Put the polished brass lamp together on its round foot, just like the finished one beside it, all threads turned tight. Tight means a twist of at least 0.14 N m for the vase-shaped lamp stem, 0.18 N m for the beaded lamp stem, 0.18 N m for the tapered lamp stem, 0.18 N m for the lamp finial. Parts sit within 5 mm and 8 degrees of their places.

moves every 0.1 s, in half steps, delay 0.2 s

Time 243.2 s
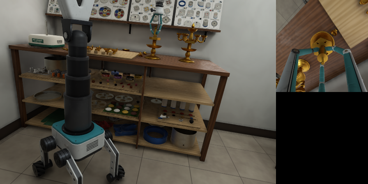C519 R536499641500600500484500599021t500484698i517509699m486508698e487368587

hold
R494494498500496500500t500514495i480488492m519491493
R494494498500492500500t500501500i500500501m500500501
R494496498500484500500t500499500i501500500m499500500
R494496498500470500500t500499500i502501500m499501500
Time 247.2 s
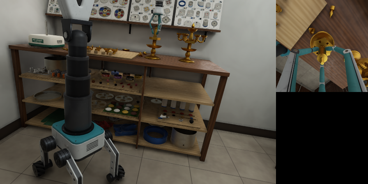C519 R535499642500600500598500479026t500481700i518509700m484511700e530398555

R497498498500648500500t500516494i478489491m519487491
R496498500500648500500t500528490i466481484m531479484
R497496501500648500500t500531487i462478480m534476481
R498496499500646500500i463478481
R498496499500648500500t500529488i464478481
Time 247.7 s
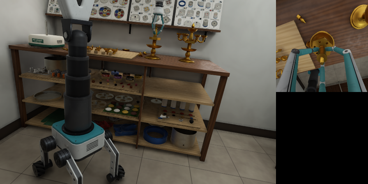C519 R535499641500600500535500406022t500483699i515510699m487510699e523388559

R497496498500648500500
R497496498500648500500t500522493i473482488m525480488
R497496498500642500500t500520493i475483489m522481489
R498496499500620500500
R498496499500596500500
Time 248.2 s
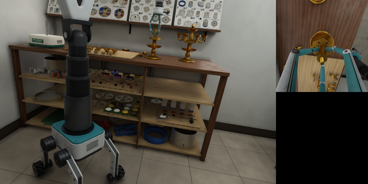C519 R535499642500600500425500434022t500482699i515509699m486510699e514378566

R498496499500578500500
R498496499500570500500
R498496499500568500500e483498527
R498496499500568500500
R499496497500568500500
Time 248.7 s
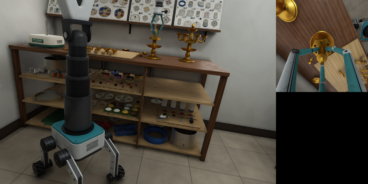C519 R535499642500600500401500483022t500482699i515509699m486510699e507374571

R499496497500568500500
R498496496500568500500i476483489m522480489
R497496498500568500500
R497496498500568500500
R498496499500568500500
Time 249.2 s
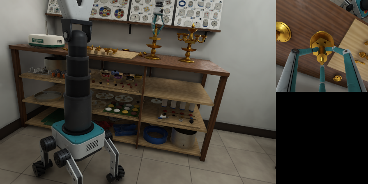C519 R535499642500600500408500539022t500482699i515509699m486509699e501371575

R499496497500568500500
R499496497500568500500
R498496496500568500500
R498496496500568500500
R498496496500568500500i477482489m522480489
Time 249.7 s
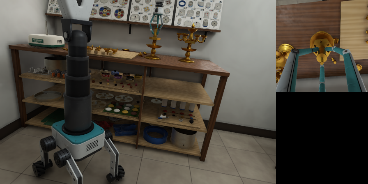C519 R535499642500600500436500577022t500482699i515509699m486509699e494369581

R498496496500566500500
R498496496500560500500e484510528
R498496496500550500500t500524491i473480486m525478486
R498496496500532500500t500527490i470478484m529476484
Rt500530488i467476481m532474481
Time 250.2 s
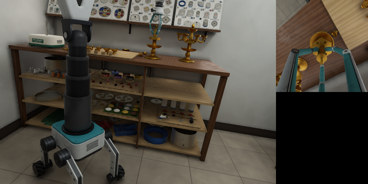C519 R535499642500600500478500598022t500482699i515509699m486509699e489368586

hold
Ri467476482
Rm532474482
Rt500523492i475481488m525480488
Rt500508498i491493497m509493497
R498496496500496500500t500499500i501500500m499500500
R498496496500486500500t500499500i501501500m499500500
R498496496500474500500t500498500i502500500m499500500
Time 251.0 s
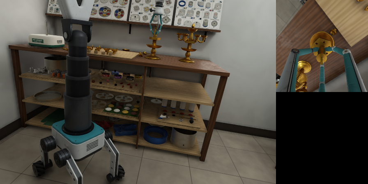C519 R535499642500600500484500599024t500481699i515509699m485510699e488368586

R499496497502442501500t500498500i502500500m499500500
R499496497500412500500t500494500i506502500m495503500
R499498497500390500500i507503499m494504499
R498498499500382500500i505503500m495503500
R498498499500382500500
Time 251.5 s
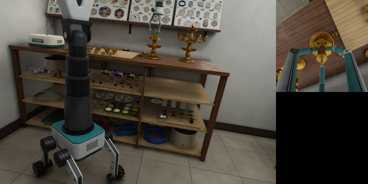C519 R535499642500600500448500586033t500476699i520511699m481512699e494368581

R501496498500382500500
R499498497500382500500
R498498499500380500500
R497498498501380498500
R499498497501388498500e553538472
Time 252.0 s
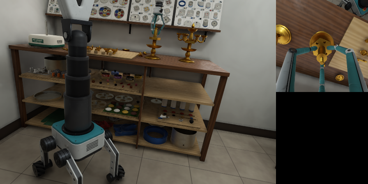C519 R535499642500600500401500512041t500474699i523513699m477514699e505373573

R499496497500422500500
hold
R498498499500488500500
hold
hold
